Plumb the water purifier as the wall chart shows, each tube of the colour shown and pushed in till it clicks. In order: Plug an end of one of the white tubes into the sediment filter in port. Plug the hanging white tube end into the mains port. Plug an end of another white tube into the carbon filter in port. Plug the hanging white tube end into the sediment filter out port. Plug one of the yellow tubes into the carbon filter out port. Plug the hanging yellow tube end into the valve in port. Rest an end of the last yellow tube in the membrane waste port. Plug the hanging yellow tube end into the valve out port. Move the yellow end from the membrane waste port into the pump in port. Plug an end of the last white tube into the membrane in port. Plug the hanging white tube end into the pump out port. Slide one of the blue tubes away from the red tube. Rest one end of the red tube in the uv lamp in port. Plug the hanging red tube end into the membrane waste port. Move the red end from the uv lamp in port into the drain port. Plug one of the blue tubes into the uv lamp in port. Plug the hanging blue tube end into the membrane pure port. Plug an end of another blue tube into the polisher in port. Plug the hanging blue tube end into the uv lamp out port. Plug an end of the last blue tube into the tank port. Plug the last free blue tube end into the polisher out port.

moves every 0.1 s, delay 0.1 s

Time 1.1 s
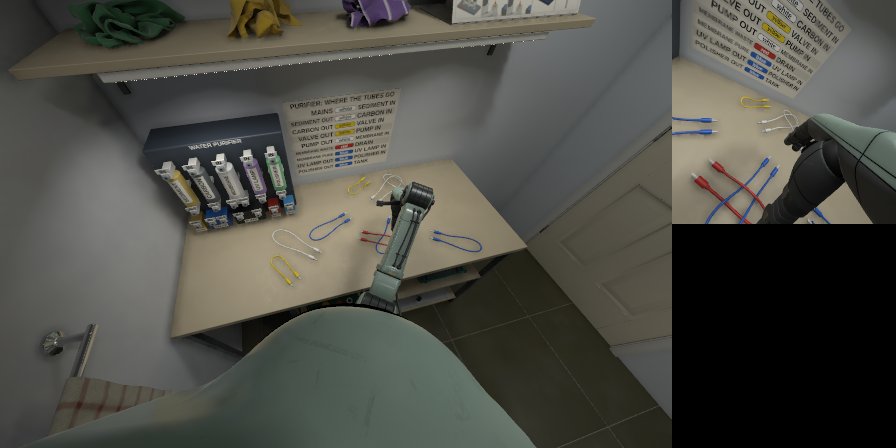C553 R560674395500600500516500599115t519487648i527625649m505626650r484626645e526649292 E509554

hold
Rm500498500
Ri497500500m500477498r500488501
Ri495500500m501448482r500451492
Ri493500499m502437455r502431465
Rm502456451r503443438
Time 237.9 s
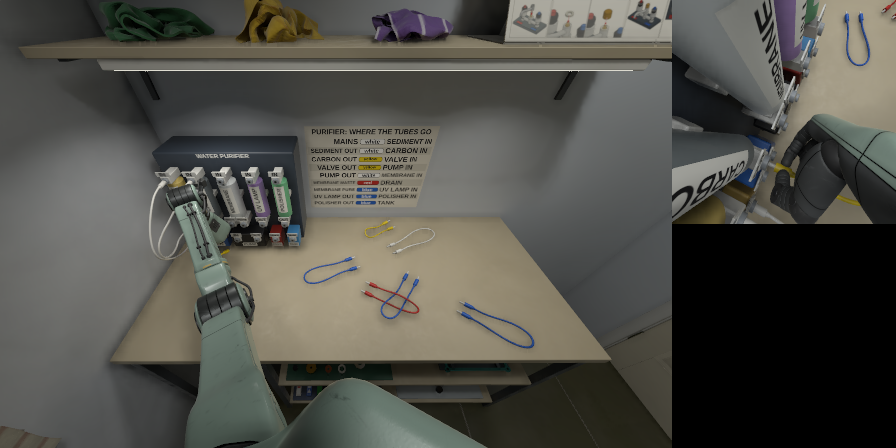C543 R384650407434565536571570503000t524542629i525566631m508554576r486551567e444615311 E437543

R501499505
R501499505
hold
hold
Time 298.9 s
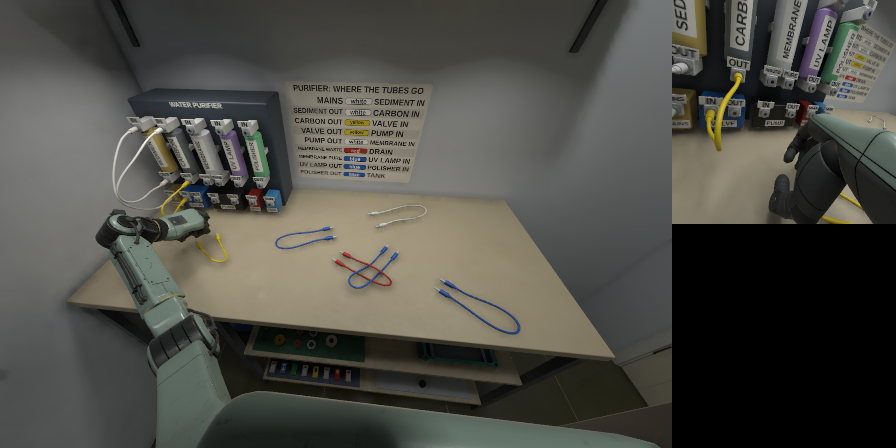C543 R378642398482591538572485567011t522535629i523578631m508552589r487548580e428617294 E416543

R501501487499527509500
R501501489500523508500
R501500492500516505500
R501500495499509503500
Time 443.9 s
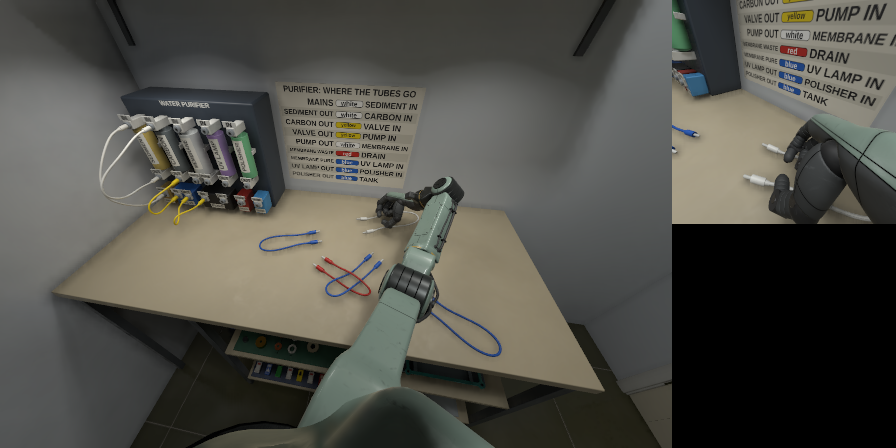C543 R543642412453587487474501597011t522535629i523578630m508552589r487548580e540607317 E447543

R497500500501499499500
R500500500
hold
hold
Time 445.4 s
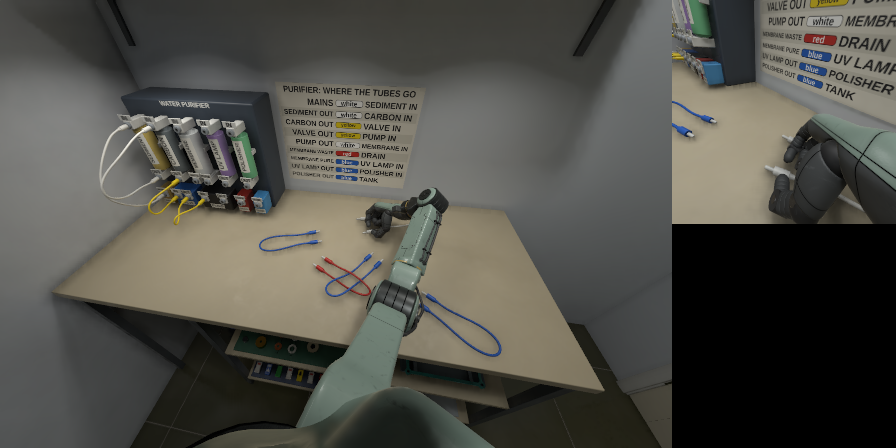C543 R535651408456588486469500595011t522535629i523578630m508552589r487548580e534618314 E447543

R499507499
hold
Rt500499500
Rr500500499
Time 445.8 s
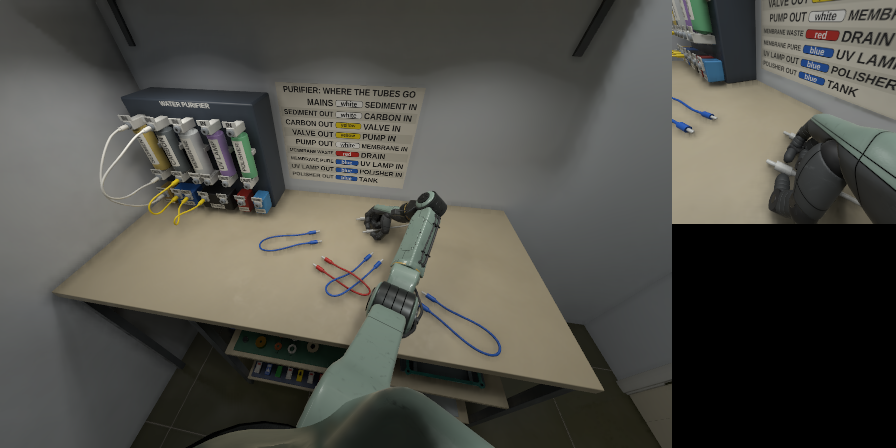C543 R535653408456588486469500595010t523536628i523578630m508552589r487548580e533619314 E447543

R500502500
Rt500499501
Rt499499502
Rt499502501i500497500
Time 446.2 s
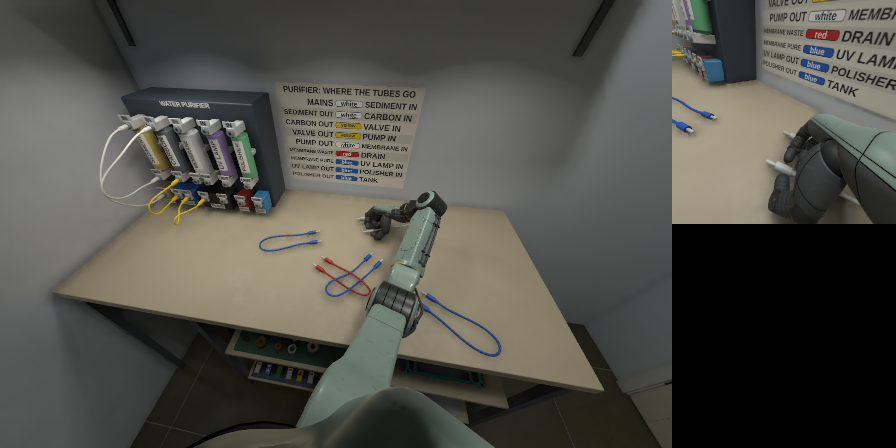C543 R535653408456588486469500595010t523535628i524577630m508552589r487548579e533619314 E447543

Rt499504500i500495500
Rr500500501
Ri500495500
R499502500i500495500
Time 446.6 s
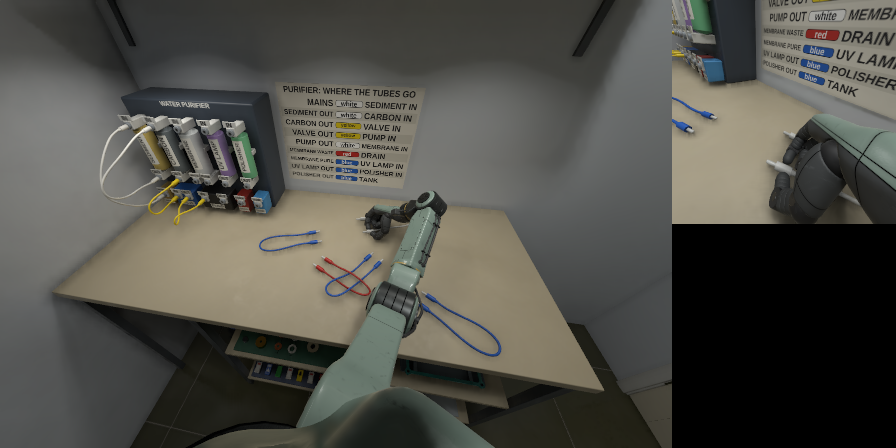C543 R535653408456588486469500595005t523538628i524573630m508552589r487548580e533619314 E447543

Rt499502500
Ri500498500
Rt500503499i501496498m500500499r500500499
Rt501508497i502491496m500500496r500500496
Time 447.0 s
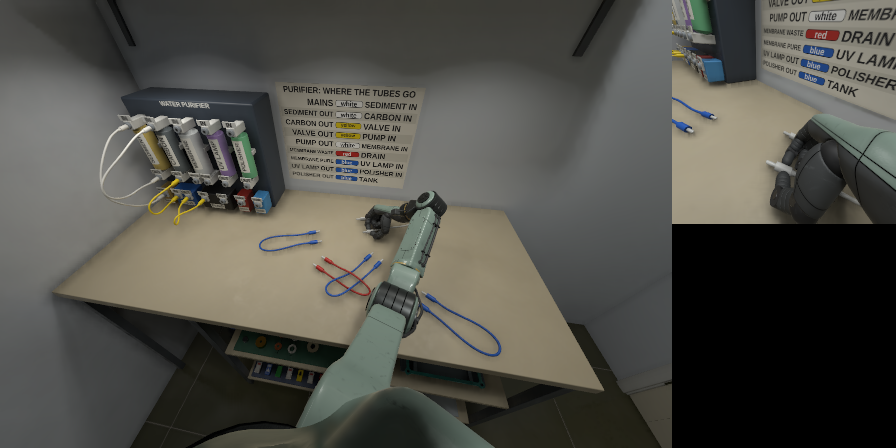C543 R535653408456588486469500595002t523540628i524569631m508552589r487548580e533619314 E447543

Rt501512494i502487493
Rt501512495i502488494m500500496r500500496
Rt501512495m500500496r500500497
Rt501512495m500500496r500500497
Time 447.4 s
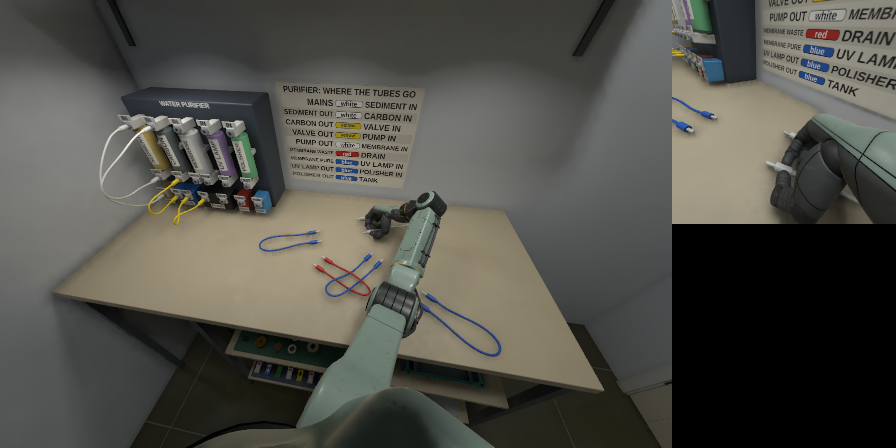C543 R535653408456588486469500595000t523541627i525567630m508553584r487549575e533619314 E447543

Ri502488494m500500496r500500497
Rm500500496r500501497
hold
Rm500501497r500501497
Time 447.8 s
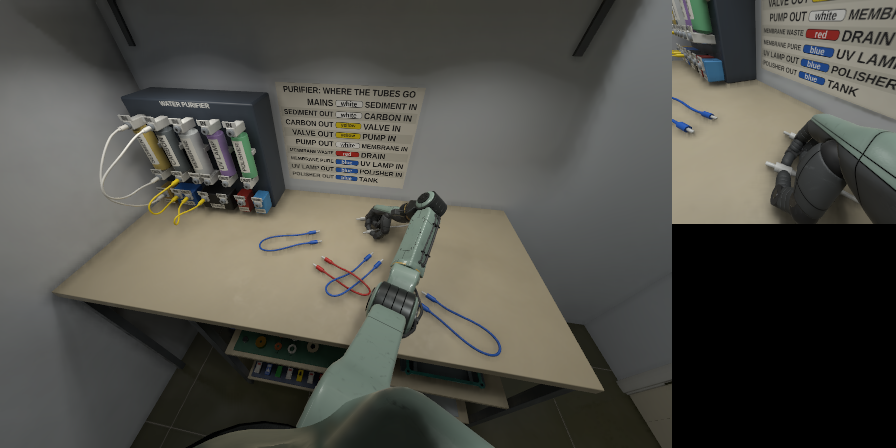C543 R535653408456588486469500595000t523541628i525567630m508553579r487549571e533619314 E447543

hold
hold
R500498500t502516493i503486492r500502499
R499492500t503524487i505478485
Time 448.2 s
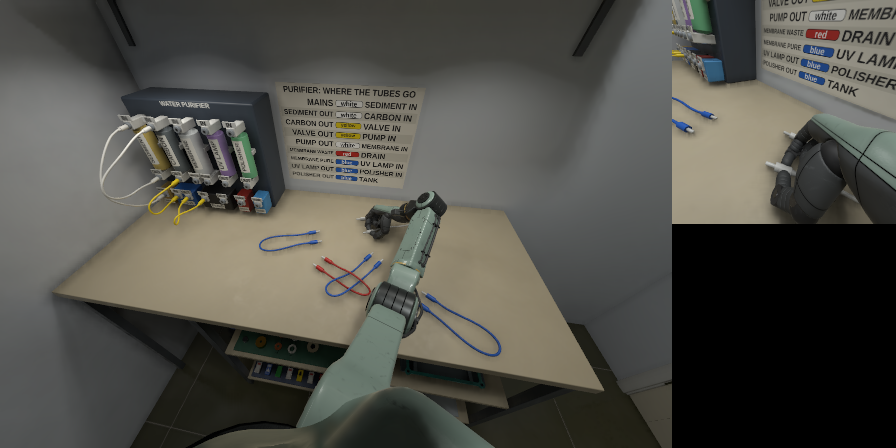C543 R535653408456588486469500595000t523541628i525567630m508554577r487550569e533619314 E447543

R496478501499501502500t503525486i505477484
R492464502498502503500t503521489i504480487m500501498r500501498
R486453502496504505500t503517492i503484491m500501497r500501497
R480446503494505507500t503515493i502486492r500501498
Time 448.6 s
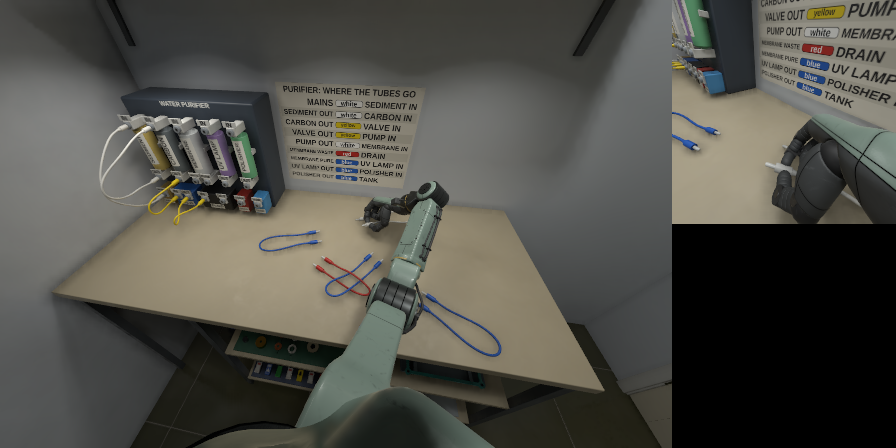C543 R532642408452587485472501596000t521541628i525566630m508554575r487552567e533617315 E447543

R477444503493505507500t504518490i503483489m499500500
R476444502492506507500t504521488i502481487m500500501r500499501
R475444502492506508500t505524486i502479485
R475444501493506508500t505526484i504477483
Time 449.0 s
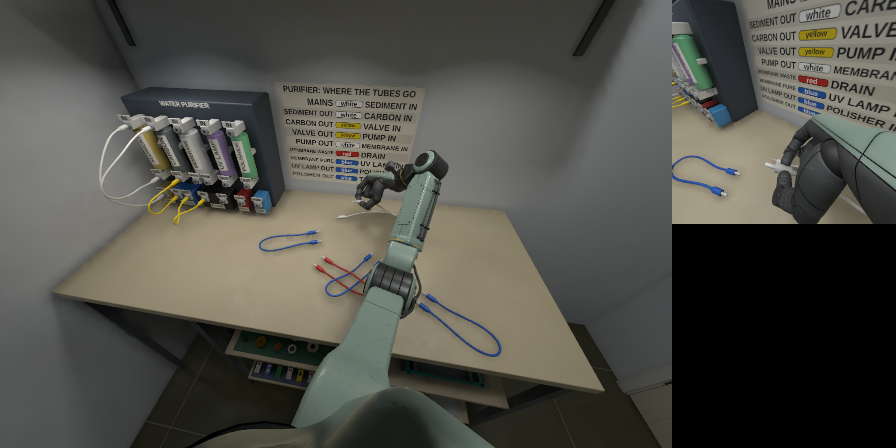C543 R521617409442579481480509598000t521541628i525566630m508555575r487552566e532610320 E447543

R474444501493507508500t506527483i505476482
R473445501493507508500i505476483
R471447500492507508500
R468448500492507509500
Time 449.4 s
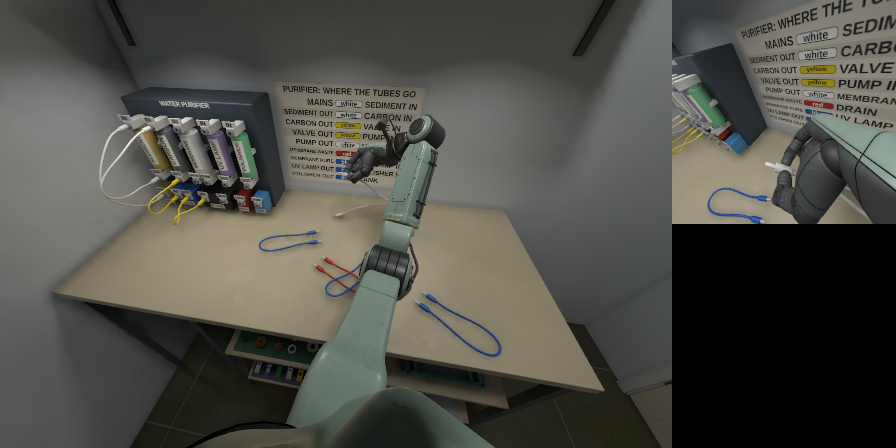C543 R509592410431569479489518598000t521542628i525566630m508555575r487552567e529601326 E447543

R466450500491508509500
R462452500490509509500
R458457500489510510500
R454462499488510511500
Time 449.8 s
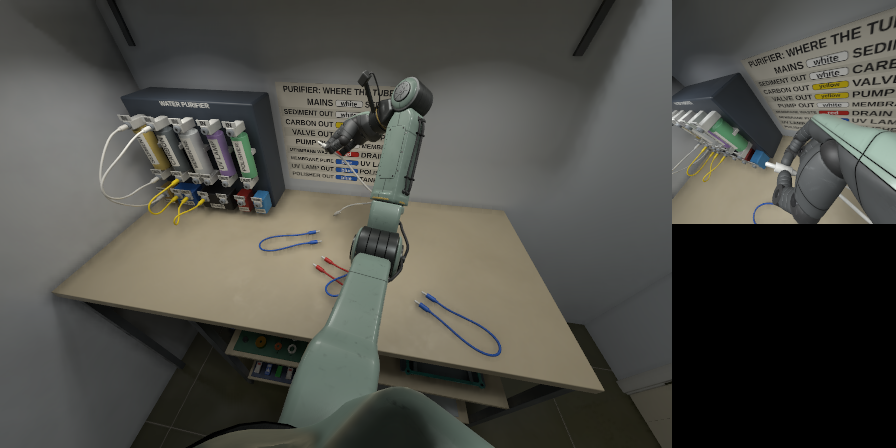C543 R490567410418554481500533594000t521542628i525566630m508555575r487552567e522590333 E447543

R450469499487511511500
R446475499485511512500
R442482500484511512500
R440488500483512512500
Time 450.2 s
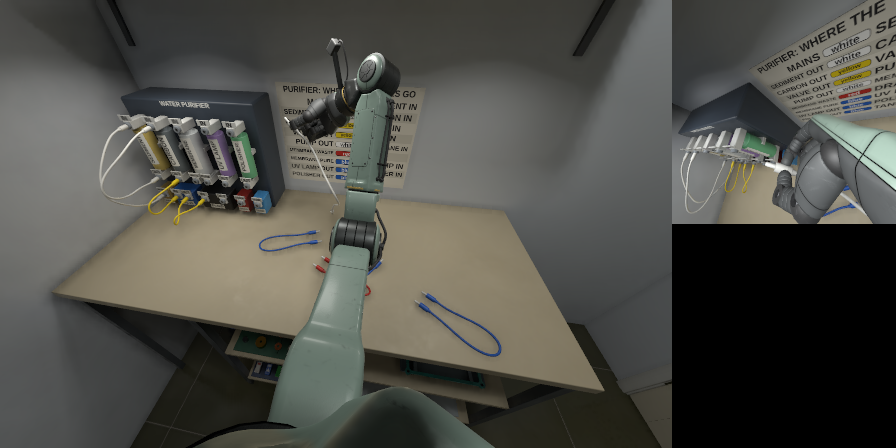C543 R469555410408537485506551586000t521542628i525566630m508555575r487552567e513588335 E447543

R439494500482512512500
R439500500482511512500
R439505501482511512500
R438509501481511512500
